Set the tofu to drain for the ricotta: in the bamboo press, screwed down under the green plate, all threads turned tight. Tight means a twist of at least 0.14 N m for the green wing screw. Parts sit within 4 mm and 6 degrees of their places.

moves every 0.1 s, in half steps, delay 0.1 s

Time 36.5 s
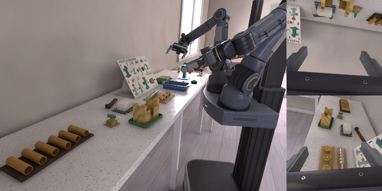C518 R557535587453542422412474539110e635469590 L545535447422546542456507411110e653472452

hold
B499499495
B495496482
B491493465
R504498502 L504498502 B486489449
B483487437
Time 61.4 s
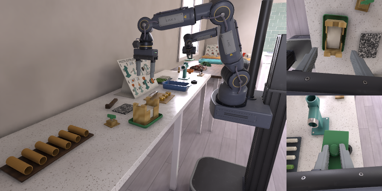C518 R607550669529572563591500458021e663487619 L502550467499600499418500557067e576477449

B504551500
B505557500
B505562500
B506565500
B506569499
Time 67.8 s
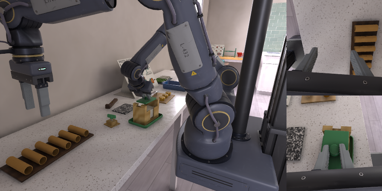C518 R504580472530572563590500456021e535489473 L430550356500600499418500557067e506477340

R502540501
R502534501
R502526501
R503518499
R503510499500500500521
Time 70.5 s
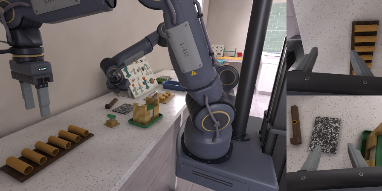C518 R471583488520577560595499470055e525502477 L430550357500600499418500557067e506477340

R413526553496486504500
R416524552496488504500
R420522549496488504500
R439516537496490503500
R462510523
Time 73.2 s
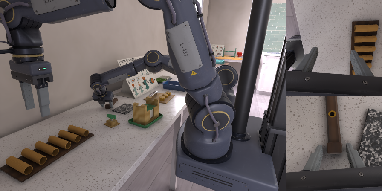C518 R445608511510581558599500483041e513533479 L430550357500600499418500557067e506477340

R503500499500500500466
hold
R504494500500498500500
R506488501500496500500
R511476501500490500500
R517466497499482502500
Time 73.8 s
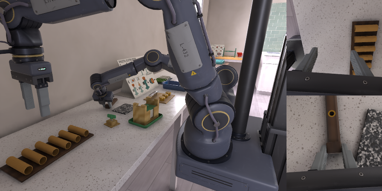C518 R445607511509581558599500485029e513531480 L430550357500600499418500557067e506477340

R525458495499472502500
R534456495500466500500
R538458495501462498500
R541460494500460500500
R542462496500462500500
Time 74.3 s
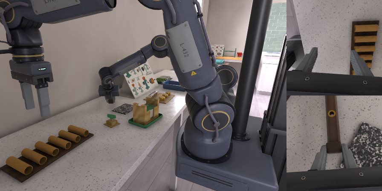C518 R451598509494581559600500510029e523513487 L430550357500600499418500557067e506477340

R543462499500462500500
R543466499500462500500
R547466501500460500500
R548468502500460500500
R549468504501460498500
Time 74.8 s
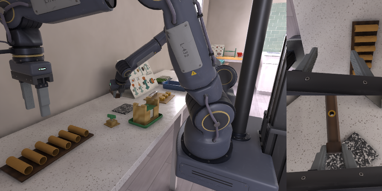C518 R462589508474581553590501543029e539496494 L430550357500600499418500557067e506477340

R547472503501462498500
R547472503500462500500
R548472506500460500500
R550474507500460500500
R550476507500460500500
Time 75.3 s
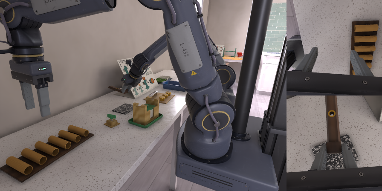C518 R472582509459581542572500569029e559485499 L430550357500600499418500557067e506477340

R551476505498462499500
R553478506498462499500
R555480507500460500500
R554482509500460500500
R554482509500460500500
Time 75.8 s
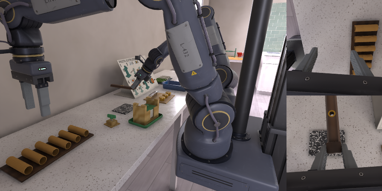C518 R487576511446581523540500591029e579479500 L430550357500600499418500557067e506477340

R552484508501460498500
R552488508501460498500
R555490507500460500500
R556492508500460500500
R555490507500460500500e582552541
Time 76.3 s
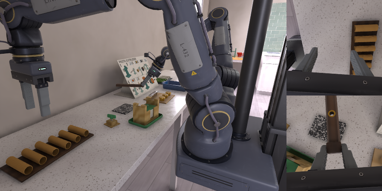C518 R500572513442581504507500600029e599481504 L430550357500600499418500557067e506477340

R557492511500458500500e589572551
R559494511499458502500e590590556
R560494514499460502500e582592547
R558498513500460500500
R559502511500460500500
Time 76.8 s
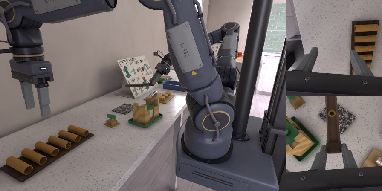C518 R514570515443581483472500596029e621499515 L430550357500600499418500557067e506477340

R557508511500460500500
R556514512500460500500
R555520511500458500500
R551528510500460500500
R544534506500462500500
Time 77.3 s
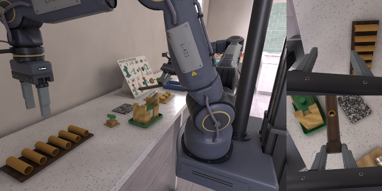C518 R529573519452581465440500580029e631515520 L430550357500600499418500557067e506477340

R538538505501462498500
R528536503501466498500
R519528503500476500500
R512518499500486500500
R507508499500494500500
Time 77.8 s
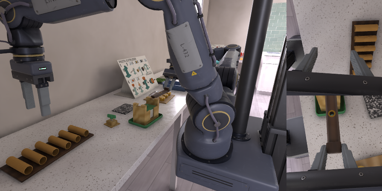C518 R537582520465581452419500559029e631526524 L430550357500600499418500557067e506477340

hold
R500498500
hold
hold
hold
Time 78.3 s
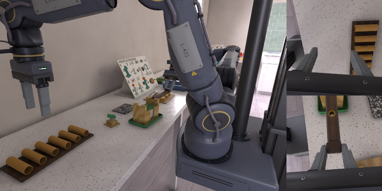C518 R538583520467581451417500556029e631527525 L430550357500600499418500557067e506477340

R500498496
R496498491
R491498487
R489498481
R485498472
R478498462
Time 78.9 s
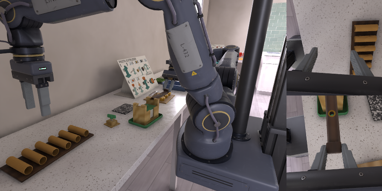C518 R536583518467581451417500556029e630526525 L430550357500600499418500557067e506477340

R471498454
R465500445
R462500441
R461500438
R464498442
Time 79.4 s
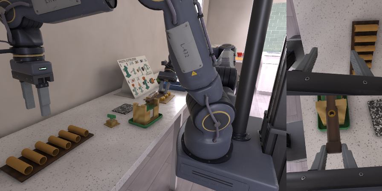C518 R528583506467581451417500556029e624525527 L430550357499600499418500557067e506477340

R469498446e461480507
R471500450e459482506
R473500455e463488506
R474500458e465492507
R478500464e466492505
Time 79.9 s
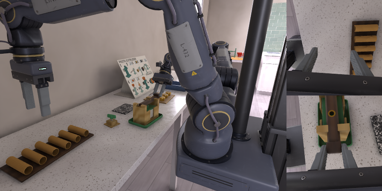C518 R518583492467581451418500557029e615521530 L430550357500600499418500557067e506477340

R482500469e470496505
R490500479e480500504
R495500487500500500521e487500503
Re493502501
hold
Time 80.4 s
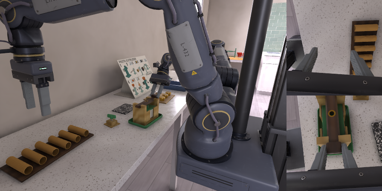C518 R515583487467581452418500557029e609519530 L430550357499600499418500557067e506477340

hold
hold
hold
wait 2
L502498501
L500498509500504500500
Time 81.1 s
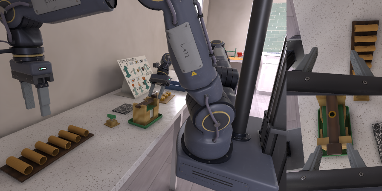C518 R514583487467581451417500556050e609520531 L430550357500600499418500557067e506477340

L498500526502510501500
L497500547503520499500
L498500572503528499500e480502526
L498498593503536499500e477502538
L503496611504544500500e476502544
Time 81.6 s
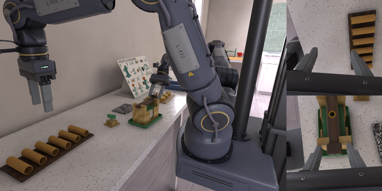C518 R514583487467581451417500556050e609520531 L430550366500600501426500567067e503478343

L511494631505552498500e475504550
L520494644505556498500e477504560
L532492652503558499500e480504568
L542490653502560501500e488502574
R501498498 L556488657502564501500e496500581
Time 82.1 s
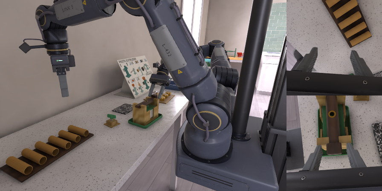C518 R514583487467581451417500556050e609520531 L433549399502600503462498592067e498478357

L566490647501562503500e503498580
L571490636501558503500e511498577
L576490625499556502500e517498573
L575490606498550504500e521500566
L573492592498544504500e524500559
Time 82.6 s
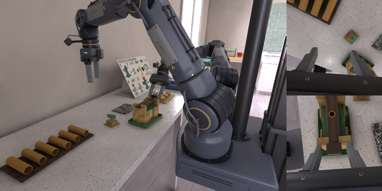C518 R514583487467581451417500556050e609520531 L450547436502600502515498599067e500478376

L563494571499534502500e523500547
L548494551499526502500e518498536
L533496532499518502500e513500524
L519498516500510500500
hold
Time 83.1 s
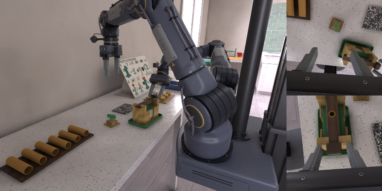C518 R514583487467581451417500556050e609520531 L464545454500600500543500590067e505477388

hold
hold
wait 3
L500498496
hold
hold
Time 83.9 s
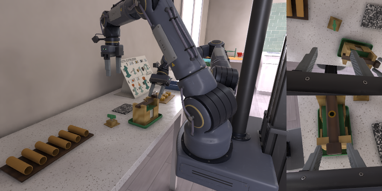C518 R514583487467581451417500556050e609520531 L465545455501600500544500590067e505477388

hold
R504488502 L499514497
R507474508 L496534498502500501480
R513458515 L493564501
R515448519 L489586504
R513452518 L487604505
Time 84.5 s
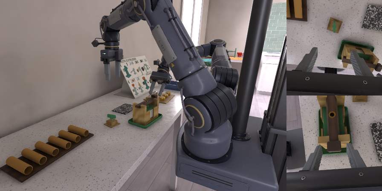C518 R515580488467581451418500557050e611518529 L464550455500600500544500590067e504478389

R510464512 L485612504
R506480505 L487606505
L487600503
L492576503501500503500
L496548500
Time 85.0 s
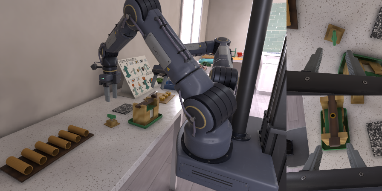C518 R518571492467581451417500556050e615515527 L460579457500600500544500590047e497486396

L500522500
hold
hold
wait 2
R500498496
R498498495
